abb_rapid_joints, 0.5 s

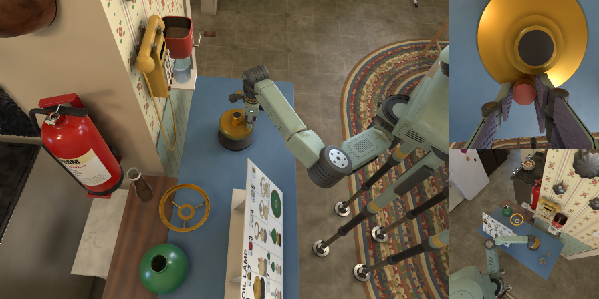R joints -78 108 83 104 71 92 -53, 666 186 139, 0 0 -100, 42 -91 0, 26. Torso joints 602. Base. Camera 348 817 1153, 28 -41 -87, -82 -57 0
MoveAbsJ [-77.7,108.3,82.7,104.1,70.6,92.3,-52.5], vmax, fine, tool0;
g_MoveTo 26.1;
Set_torso [602.4];
Set_base [0.0,0.0,0.0];

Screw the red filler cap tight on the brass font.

MoveAbsJ [-76.8,102.8,78.7,104.3,74.9,97.4,-3.8], vmax, fine, tool0;
g_MoveTo 35.8;
Set_torso [603.5];
Set_base [-0.1,0.2,0.0];
